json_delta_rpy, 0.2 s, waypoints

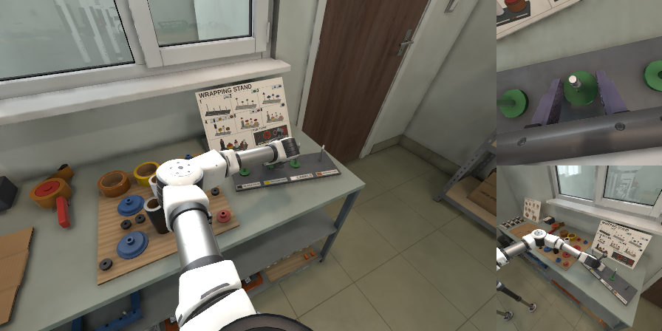R 939 60 57, 59 25 -77, 41 -91 2, 43. Base. Camera 252 17 654, 72 15 -67, 20 -98 0

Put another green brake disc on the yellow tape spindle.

{"arm": {"position": {"x": -0.2, "y": 1.0, "z": -27.8}, "rotation": {"roll": 0.2, "pitch": 0.0, "yaw": 0.1}, "grip": 0.56}}
